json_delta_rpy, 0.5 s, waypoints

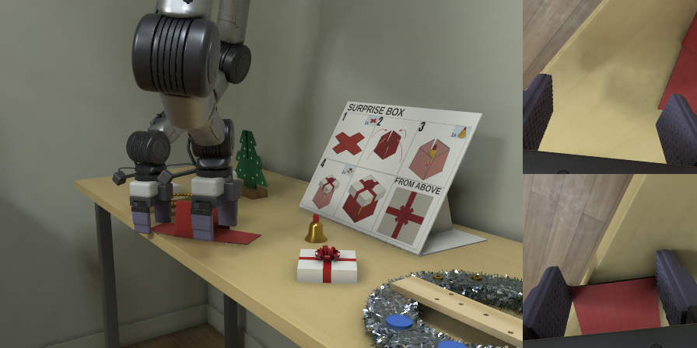R 259 -113 12, 0 -1 -100, -33 -94 1, 73. L 92 61 56, 0 0 -100, -35 -94 0, 90. Base. Camera -49 1082 368, 5 -98 -20, -100 -5 -1

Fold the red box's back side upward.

{"right": {"position": {"x": -0.9, "y": 0.1, "z": -1.5}, "rotation": {"roll": 0.3, "pitch": -0.1, "yaw": 0.0}, "grip": 0.75}, "left": {"position": {"x": -71.6, "y": -72.1, "z": -13.9}}, "base": {"forward": 0.0, "left": 0.1, "turn_left": 0.0}}
